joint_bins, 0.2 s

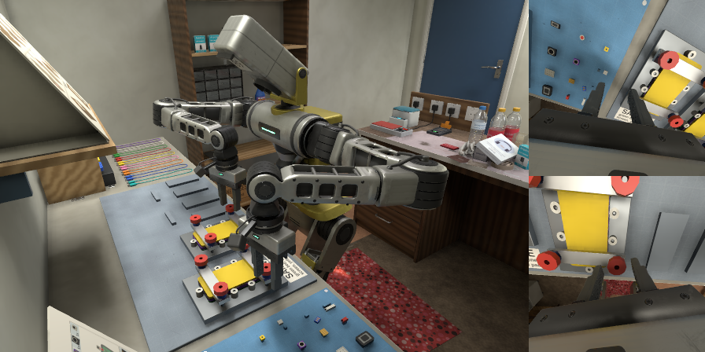R joints 98 10 -93 118 -83 84 -89, 274 26 935, -1 0 -100, 28 -96 0, 47. L joints 111 81 -105 111 -85 95 -140, 373 385 965, 1 0 -100, 17 -99 0, 41. Torso joints 373. Base. Camera 648 832 1425, -48 -77 -42, -84 54 -3

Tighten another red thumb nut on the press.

122 127 128 128 123 131 40 110 128 128 128 128 128 128 128 95 128 128 128 128
